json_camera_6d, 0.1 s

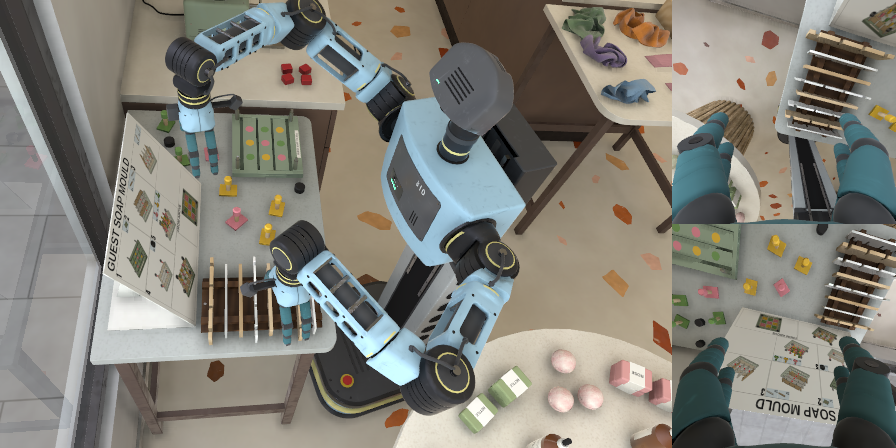R -290 -163 1102, -16 56 81, 34 80 -49, 112, tips 19 -66 131, 19 66 131, -19 66 131, -19 -66 131. L -97 160 1021, -16 56 81, -34 -80 49, 112, tips 19 66 131, 19 -66 131, -19 -66 131, -19 66 131. Base. Camera 2031, 16 -56 -81
{"right": {"position": [-0.290, -0.163, 1.102], "rotation": [0.927, -0.202, 0.317, 0.342, 0.803, -0.487], "gripper": 0.112, "thumb": [0.019, -0.066, 0.131], "index": [0.019, 0.066, 0.131], "middle": [-0.019, 0.066, 0.131], "ring": [-0.019, -0.066, 0.131]}, "left": {"position": [-0.097, 0.160, 1.021], "rotation": [-0.926, 0.203, -0.317, -0.343, -0.804, 0.486], "gripper": 0.112, "thumb": [0.019, 0.066, 0.131], "index": [0.019, -0.066, 0.131], "middle": [-0.019, -0.066, 0.131], "ring": [-0.019, 0.066, 0.131]}, "base": [0.000, 0.000, 0.000]}

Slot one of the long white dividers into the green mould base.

{"right": {"position": [-0.289, -0.161, 1.101], "rotation": [0.927, -0.203, 0.317, 0.342, 0.804, -0.487], "gripper": 0.112, "thumb": [0.019, -0.066, 0.131], "index": [0.019, 0.066, 0.131], "middle": [-0.019, 0.066, 0.131], "ring": [-0.019, -0.066, 0.131]}, "left": {"position": [-0.097, 0.162, 1.020], "rotation": [-0.926, 0.204, -0.317, -0.343, -0.804, 0.486], "gripper": 0.112, "thumb": [0.019, 0.066, 0.131], "index": [0.019, -0.066, 0.131], "middle": [-0.019, -0.066, 0.131], "ring": [-0.019, 0.066, 0.131]}, "base": [-0.007, 0.038, 0.049]}
